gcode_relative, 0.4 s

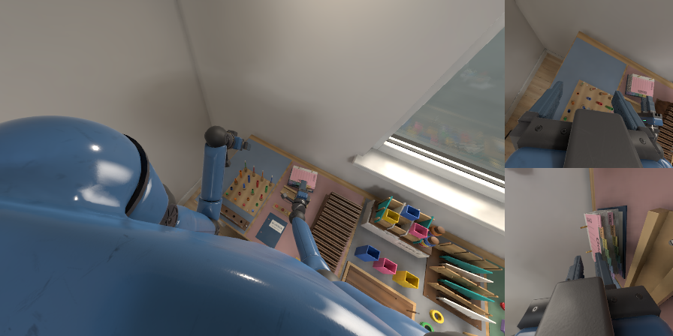R 583 -50 840, 96 10 -24, -24 -3 -97, 25. L 510 300 1083, 57 0 -82, 13 -99 9, 94. Base. Camera 92 29 1695, 47 22 -86, 43 -90 0

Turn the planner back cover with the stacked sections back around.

T1 G91 G1 X-8.8 Y1.8 Z31.5 A-9.2 B1.4 C12.0 S87.4
